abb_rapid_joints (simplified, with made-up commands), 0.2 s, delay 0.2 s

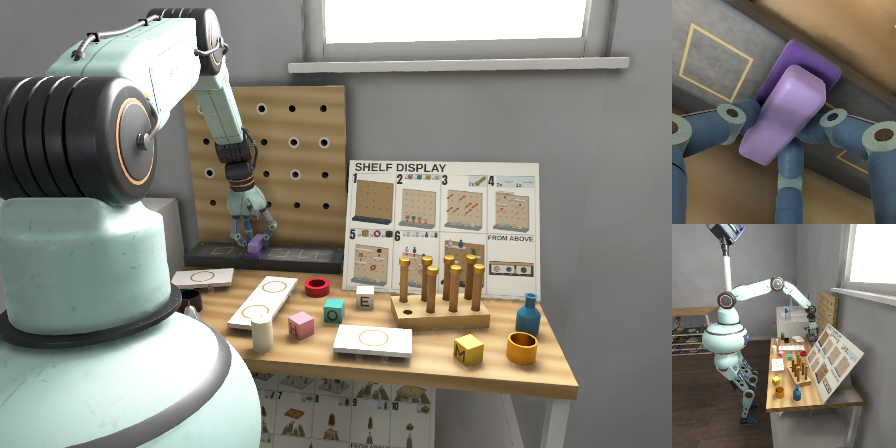R joints -8 64 64 -9 37 -76, 659 72 62, 17 -6 -98, 1 100 -6, 22, tips 0 -26 146, 10 12 142, -10 12 142. Torso joints 301. Base. Camera -424 -311 502, 93 15 -33, 15 -99 -2
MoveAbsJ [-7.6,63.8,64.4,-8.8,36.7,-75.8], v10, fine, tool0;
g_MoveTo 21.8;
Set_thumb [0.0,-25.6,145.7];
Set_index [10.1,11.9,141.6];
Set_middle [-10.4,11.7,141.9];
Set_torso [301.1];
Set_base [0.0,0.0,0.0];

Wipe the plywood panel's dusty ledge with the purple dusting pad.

MoveAbsJ [1.4,63.5,65.7,-5.2,35.1,-87.3], v300, fine, tool0;
g_MoveTo 6.1;
Set_thumb [0.0,-11.7,140.8];
Set_index [6.3,3.0,138.9];
Set_middle [-4.7,2.8,138.2];
Set_base [0.1,-0.1,0.0];
